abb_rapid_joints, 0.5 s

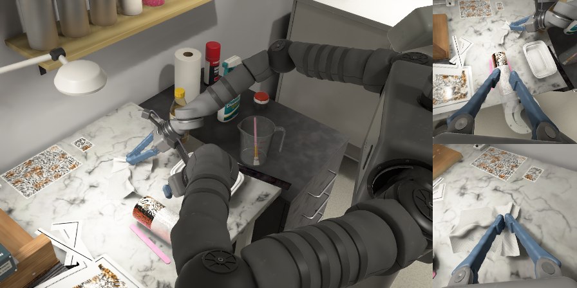R joints 79 23 -117 66 -144 20 58, 765 -104 86, 66 32 -67, 44 -90 0, 1. L joints 112 54 -121 132 -135 51 -139, 501 129 287, 49 -38 -79, -61 -79 0, 22. Camera 201 778 1047, 23 -72 -65, -93 -35 6
T_ROB_R: MoveAbsJ [78.6,23.1,-116.7,66.0,-143.6,20.4,57.6], vmax, fine, tool0;
T_ROB_R: g_MoveTo 1.3;
T_ROB_L: MoveAbsJ [111.7,53.5,-121.5,132.0,-135.1,51.4,-138.5], vmax, fine, tool0;
T_ROB_L: g_MoveTo 22.1;

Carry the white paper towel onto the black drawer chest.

T_ROB_R: MoveAbsJ [84.6,23.5,-118.0,73.0,-141.0,26.6,56.3], vmax, fine, tool0;
T_ROB_R: g_MoveTo 0.0;
